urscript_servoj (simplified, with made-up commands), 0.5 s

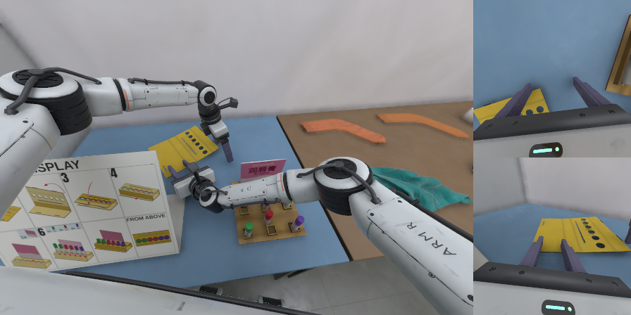R joints 71 -12 -119 72 -18 -40 -57, 496 289 21, 61 73 -31, 73 -67 -15, 47. L joints 93 23 -111 66 103 -63 -13, 601 130 30, 12 -15 -98, -80 -60 0, 109. Torso joints 331. Base. Head 8 48. Camera 146 10 498, 66 9 -74, 14 -99 0
right: servoj([1.2404, -0.2088, -2.0824, 1.2612, -0.3162, -0.6932, -0.9951])
right: rq_move(162)
left: servoj([1.6281, 0.4004, -1.9346, 1.1598, 1.8034, -1.0965, -0.2244])
left: rq_move(38)
set_torso([0.331])
set_base([0.000, 0.000, 0.0000])
set_head([0.1407, 0.8377])

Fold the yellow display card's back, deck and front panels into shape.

right: servoj([1.2362, -0.2117, -2.0887, 1.2432, -0.2846, -0.6609, -0.9920])
right: rq_move(161)
left: servoj([1.5870, 0.2723, -1.9355, 0.9580, 1.8369, -1.2043, -0.2830])
set_head([0.1389, 0.8361])
